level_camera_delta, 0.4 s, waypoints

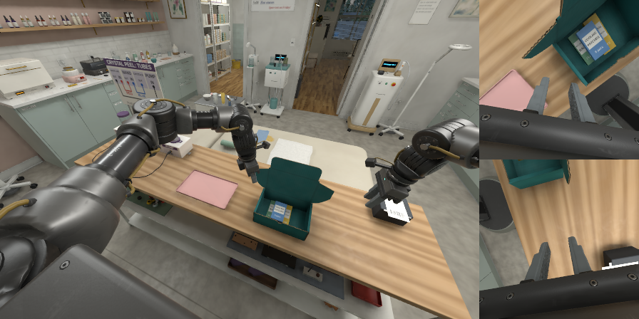R 461 503 364, -16 98 7, 39 0 92, 30. L 57 532 505, 20 98 7, 25 1 -97, 32. Base. Camera 739, 0 65 76, 100 0 0

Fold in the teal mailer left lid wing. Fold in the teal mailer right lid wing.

R456507558 L497485557499557504497 B500500500
